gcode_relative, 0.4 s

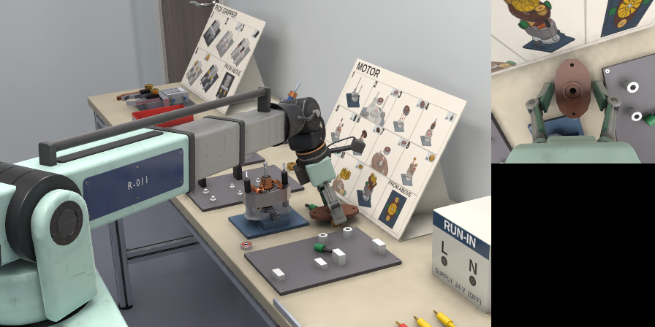R 714 388 15, 30 -7 -95, -25 -97 0, 70. Base. Camera -27 -997 729, 34 87 -36, 92 -39 -6

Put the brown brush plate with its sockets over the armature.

G91 G1 X0.4 Y0.8 Z5.5 A-0.1 B0.1 C-0.3 S47.7
